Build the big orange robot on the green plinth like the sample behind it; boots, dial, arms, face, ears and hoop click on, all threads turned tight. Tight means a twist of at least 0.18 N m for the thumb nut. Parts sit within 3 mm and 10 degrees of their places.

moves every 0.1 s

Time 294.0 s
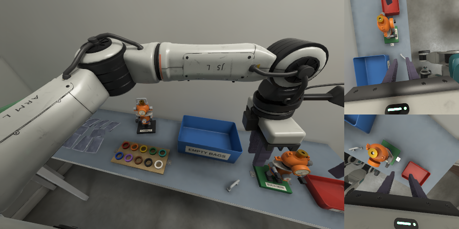C540 R630592290499600500598501518051e635527215 L560580296524597496483500401029e471520308 E513540

L448502513500492500500
L439508515500490500500
L436510515499489501500
L435511515499490501500
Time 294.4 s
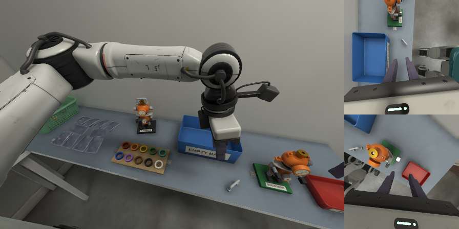C540 R630592290499600500598501518051e635527215 L534583302525597499498500400029e446519314 E513540

L435511516500490501500
L435511516500489501500
L435511515499489501500e437508487
L435511515499490501500e437507480
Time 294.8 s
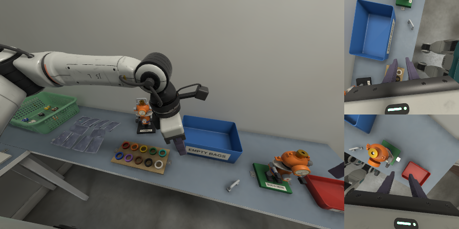C540 R630592290499600500598501518051e635527215 L506587309525597503514499401029e417523311 E513540

L435511516500490501500
L435511516500489501500
L435511516500489501500
L436511516500490501500
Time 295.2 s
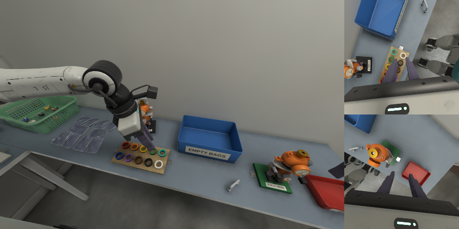C540 R630592290499600500598501518051e635527215 L478592316525597507530500405029e391529297 E513540

L436511516500490501507
L435511515499490502500
L436510515500489501500
L436510516500489501500
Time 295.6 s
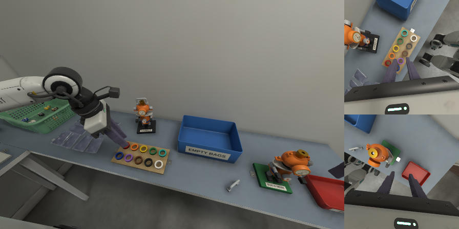C540 R630592290499600500598501518051e635527215 L450596322523597511544499410037e373536276 E513540

L435510516500489501500
L436511516500490501500
L436511516500490501500
L436510516500489501500
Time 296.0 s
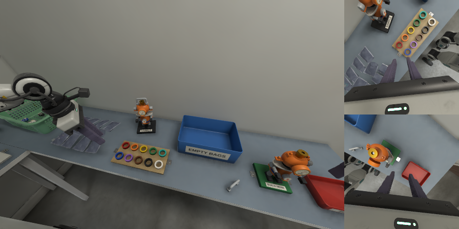C540 R630592290499600500598501518051e635527215 L421601329521597514558499418036e366540259 E513540

L436510515500489501500
L436510515500490501500e497505483
Re501503500 L436510516501490501500e498505489
L436510516501489501500e499503494
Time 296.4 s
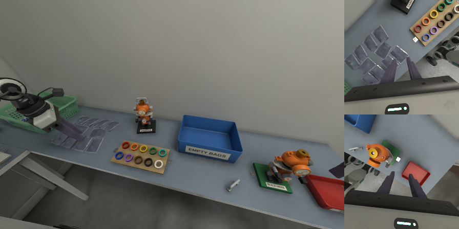C540 R630592290500600500598500518051e635528215 L393605336518597517570499428036e364541251 E513540

L437510516500489501500
L436511515500489501500
L437510517501489501500
L437512516500490501500
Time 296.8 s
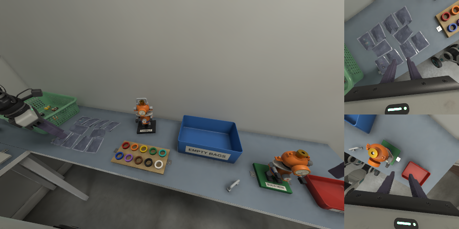C540 R630592290500600500598500518051e635528215 L365610342515597519581499441036e365541253 E513540

L438514516500490501500
L442516516501490501500
L448518514501491501500
L460520511500493502500
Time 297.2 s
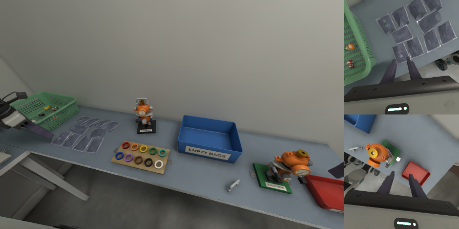C540 R630592290500600500598500518051e635528215 L341617347513597521588499452036e368540266 E513540

L474521508500496502500
L488514506501498501500
L496506503
hold
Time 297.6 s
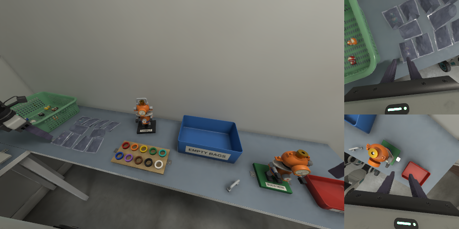C540 R630592290500600500598500518051e635528215 L336622349511597522589500455036e372543274 E513540

hold
hold
hold
L499511499
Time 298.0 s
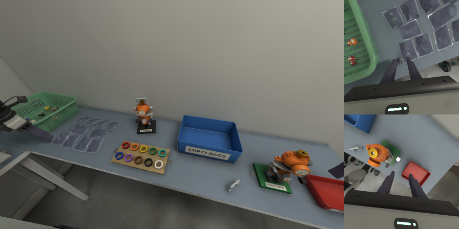C540 R630592290500600500598500518051e635528215 L336622349511597522589500455036e372543274 E513540

L497522499
L498525499499500500500
L499520500
L500511500
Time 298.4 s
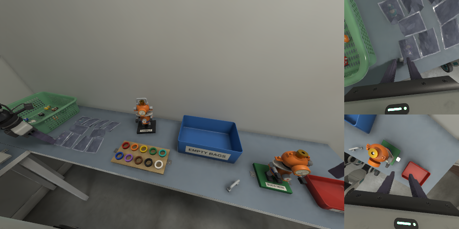C540 R630592290500600500598500518051e635528215 L335632348511597521589500455036e374547278 E513540

hold
hold
L500500500500500500471
L500500500
hold
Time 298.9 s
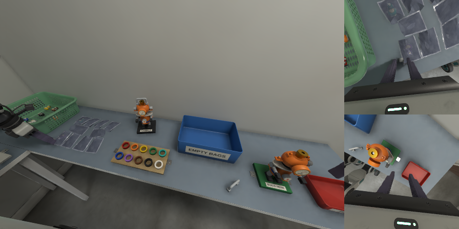C540 R630592290500600500598500518051e635528215 L335632349511597521589500455036e375547278 E513540

hold
hold
hold
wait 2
L501488499
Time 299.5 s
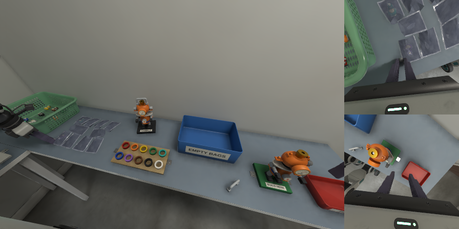C540 R630592290500600500598500518051e635528215 L335632349511597521589500455017e375547278 E513540

L504476498
L515469495499500500500
L526468493498500501500
L534467490497500501500
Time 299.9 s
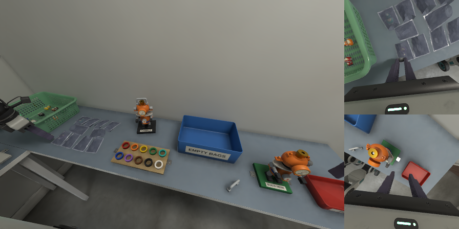C540 R630592290500600500598500518051e635528215 L341620347510597520589500455017e369541267 E513540

L544465487497500501500
L553464484496500501500
L557465482495501501500
L558468482495501501500e498502490
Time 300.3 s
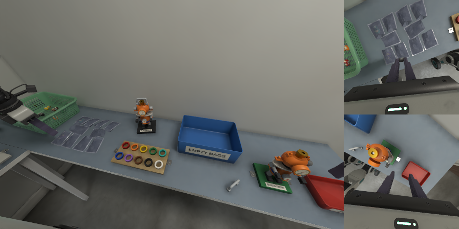C540 R630592290500600500598500518051e635528216 L362604340507599516589501455017e365540255 E513540

Re500497500 L559469483495500501500e499502497
L559469482495500501500e501500505
L560469482495501501500
L560470482494501501500
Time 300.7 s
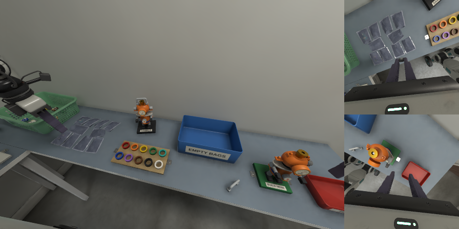C540 R630592290500600500598500518051e635527216 L387590333503599510589502455017e365540255 E513540

L560469482494501501500
L560470482495501500500
L558470483495500500500
L552473484495500501500e514482531
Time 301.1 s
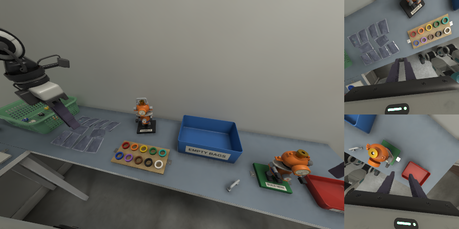C540 R630592290500600500598500518051e635527216 L412577326501600505590501456017e368536266 E513540

L541479487495501501500
L528486491
L514495495
L504499499
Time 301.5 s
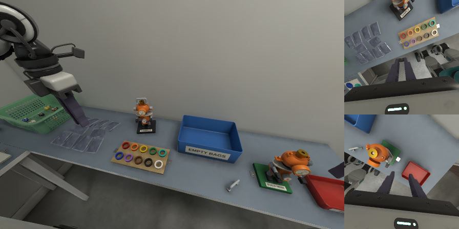C540 R630592290500600500598500518051e635527215 L424571322499600501589501455017e372531274 E513540

hold
hold
hold
hold
B500500493
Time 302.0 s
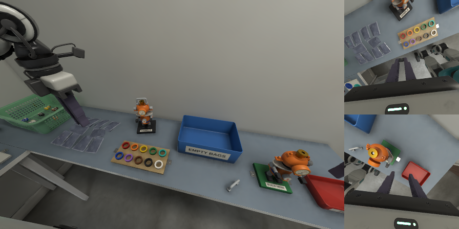C540 R630592290500600500598500518051e635527215 L424571322500600500589500455017e372531274 E513540

B500500478
R501500499 L501500500 B500500461
B500500448
R501500499 B500500439
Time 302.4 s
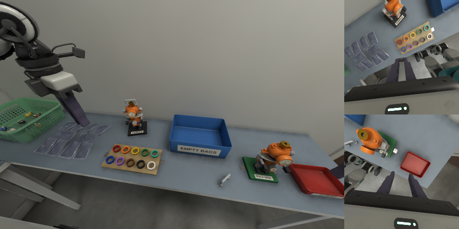C540 R630592290500600500598500518051e635527215 L424571322500600500589500455017e372531274 E513540

L501500501 B500500435
B500500437
B500500444
B500500456
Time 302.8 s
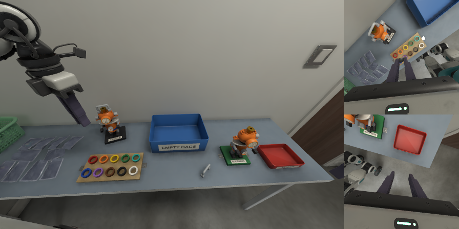C540 R630592290499600500598501518051e635528215 L424571322500600500589500455017e373530275 E513540

L499500499 B500500473
R499500501 B500500490
L498500499
R499500501
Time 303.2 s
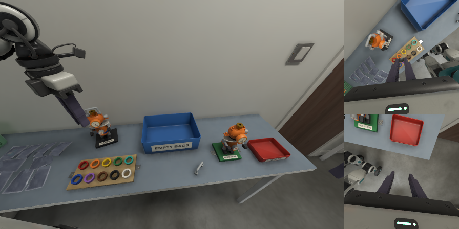C540 R630592290499600500598501518051e635527215 L424571322500600500589500455017e372531274 E513540

hold
hold
L501499500
L506493500500501500500
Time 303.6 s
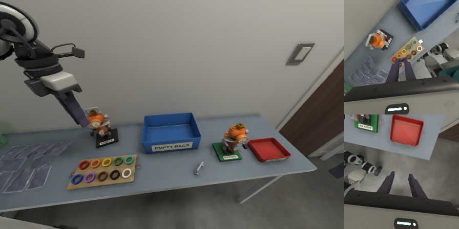C540 R630592290500600500598500518051e635527215 L424571321500600500589500455017e372531274 E513540

L514489501501503500500
L531494503502507499500
L546502504502510498500
L554508504502511498500
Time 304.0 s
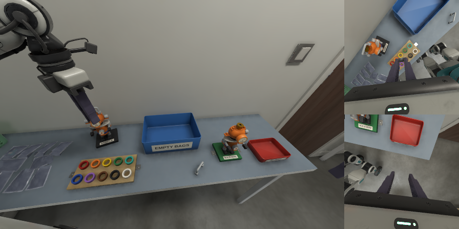C540 R630592290500600500598500518051e635527216 L437568323501600503585500447017e378527282 E513540

L555509504502512498500
L555509505503512497500e527489527
L555510505503512497500
L555510505502512497500
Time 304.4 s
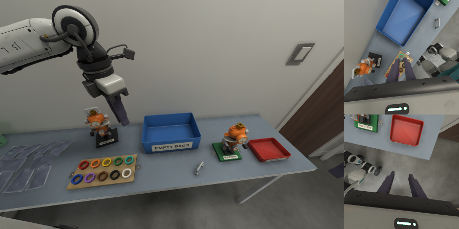C540 R630592290500600500598500518051e635527216 L461572325504600506574501432017e390523295 E513540

L555510504502511497500
L555510504502511497500
L555509505502512497500
L555510505502512497500e539497519
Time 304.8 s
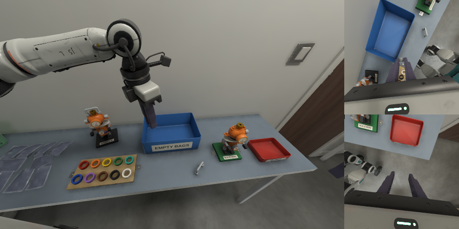C540 R630592290500600500598500518051e635527215 L485577326508599506560500420017e407522306 E513540

L555510505502512496500
L555510504502512496500
L555509504502511497500
L555509504502511497500
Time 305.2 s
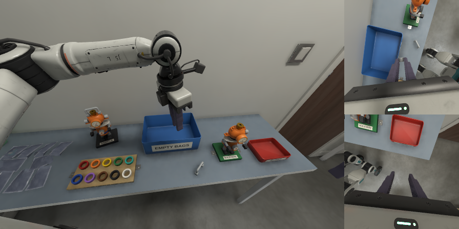C540 R630592290500600500598500518051e635527215 L509581328513599507546500411017e426522313 E513540

L555509505502512496500
L554510505502512496500
L555510505502511496500
L555509505501511496500
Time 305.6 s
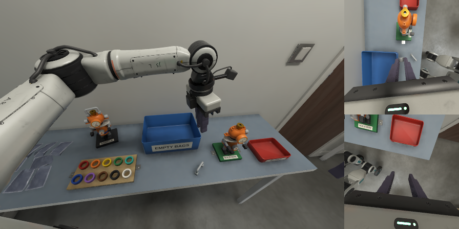C540 R630592290500600500598500518051e635527215 L533586330519598506529500404017e446526315 E513540

L553509504501511497500
L544508504501510497500
L533505503502507497500
L517502503501504498500
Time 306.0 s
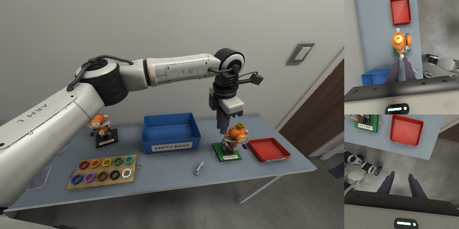C540 R630592290500600500598500518051e635527215 L552589331523597503515500401017e463529312 E513540

L505501502
hold
hold
R500500500
hold
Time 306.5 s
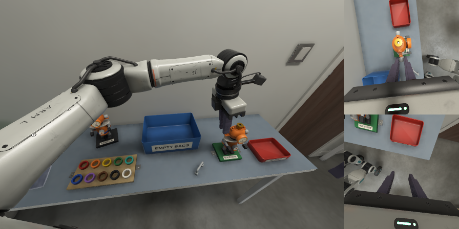C540 R630592290500600500598500518051e635527215 L554589331524597503514500401017e465530312 E513540

L502501501
L507502501
L510504501500501500500
L508504501
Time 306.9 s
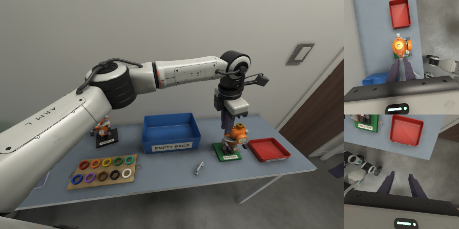C540 R630592290500600500598500518051e635527215 L557590332524597503513500401017e467530311 E513540

L504505501501501500500
L501505501
L500506500500500500500
L500506500
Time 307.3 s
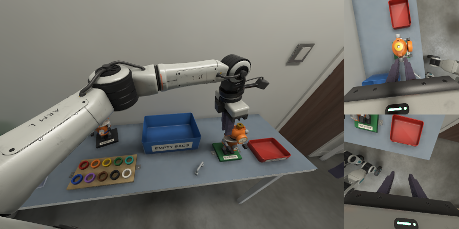C540 R630592290500600500598500518051e635527215 L557593332524597503512500401017e469532311 E513540

L500507500
L500508500
L500507499
hold
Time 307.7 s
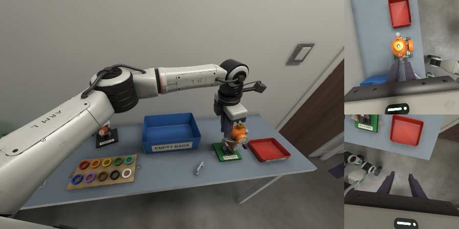C540 R630592290500600500598500518051e635527215 L557595332524597503513500401017e469533311 E513540

hold
L500504500
L500507500
L500508500
L500508499
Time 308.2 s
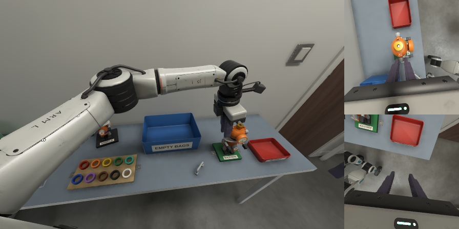C540 R630592290500600500598500518051e635527216 L558596333525597504513500401017e468534311 E513540

hold
L500507499
L500504499
L500501499
L500500499
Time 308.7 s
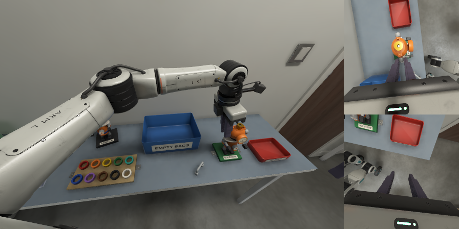C540 R630592290500600500598500518051e635527215 L557596332524597503513500401017e468533311 E513540

hold
hold
L500500499499500501512
hold
hold
